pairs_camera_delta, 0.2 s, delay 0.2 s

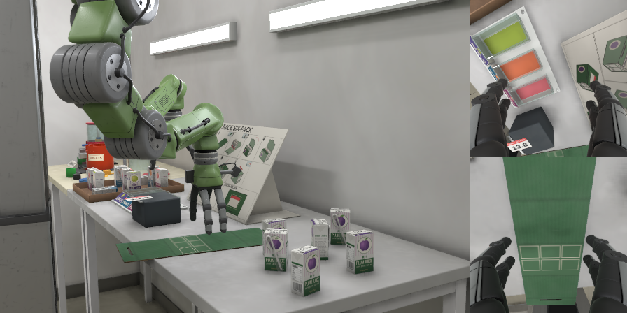R -70 164 1342, 2 99 13, 35 11 -93, 119, tips 18 -68 147, 18 68 147, -18 68 147, -18 -68 147. L -200 28 1768, 2 99 12, 100 -3 6, 126, tips 18 74 147, 18 -74 147, -18 -74 147, -18 74 147. Base. Camera 387, -2 -99 -13

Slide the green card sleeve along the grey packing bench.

R: position x=+5 y=+35 z=+3 rotation rx=-0.2 ry=+0.6 rz=-0.4 thumb thumb_x=+0 thumb_y=+0 thumb_z=+0 index index_x=+0 index_y=+0 index_z=+0 middle middle_x=+0 middle_y=+0 middle_z=+0 ring ring_x=+0 ring_y=+0 ring_z=+0 | L: position x=+0 y=+0 z=+0 | base forward=+0 left=+0 turn_left=+0.0
